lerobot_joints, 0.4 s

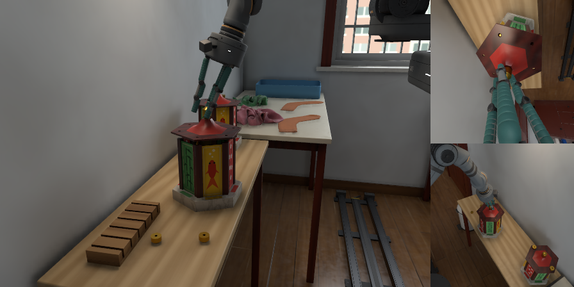R joints -1 0 38 112 37 14 27, 668 57 1016, 34 15 -93, -86 -35 -37, 30. Torso joints 893. Base. Camera 393 906 1214, 26 -91 -31, -96 -27 -1
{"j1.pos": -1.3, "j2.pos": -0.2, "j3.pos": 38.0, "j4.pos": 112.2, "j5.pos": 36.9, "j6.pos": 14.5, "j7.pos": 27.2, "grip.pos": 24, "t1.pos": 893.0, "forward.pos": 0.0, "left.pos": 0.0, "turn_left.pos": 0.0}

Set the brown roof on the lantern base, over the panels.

{"j1.pos": -1.4, "j2.pos": -0.3, "j3.pos": 38.0, "j4.pos": 112.4, "j5.pos": 37.3, "j6.pos": 14.0, "j7.pos": 27.1, "grip.pos": 15, "t1.pos": 893.0, "forward.pos": 0.0, "left.pos": -0.1, "turn_left.pos": 0.0}
